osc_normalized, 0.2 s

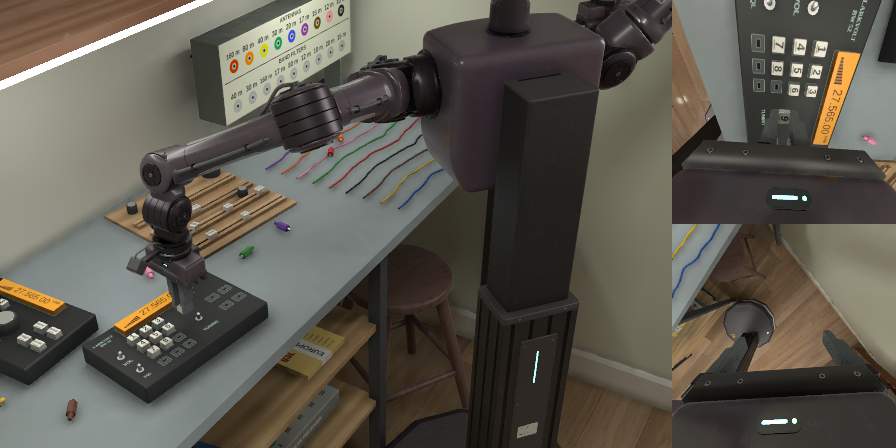R 325 -393 329, 0 0 -100, 0 -100 0, 110. L 24 646 96, 4 -1 -100, 84 54 3, 15. Base. Camera -1244 736 1038, 81 -25 -53, -31 -95 -3

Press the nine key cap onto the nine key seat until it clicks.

[0.000, 0.000, 0.000, 0.000, 0.000, 0.000, -1.00, -0.120, 0.075, -0.027, 0.014, 0.042, 0.006, 1.00, 0.000, 0.000, 0.000]
